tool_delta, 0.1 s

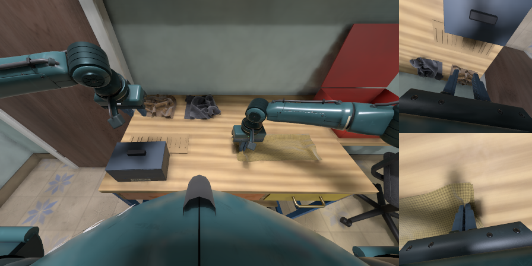R 182 495 348, 0 100 2, -100 0 -1, 2. L -205 304 357, -1 90 43, -100 0 -1, 32. Base. Head 0 49. Camera 1292, 0 75 66, 100 0 0

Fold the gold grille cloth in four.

R500500501500500500515 L500500500 B500500500
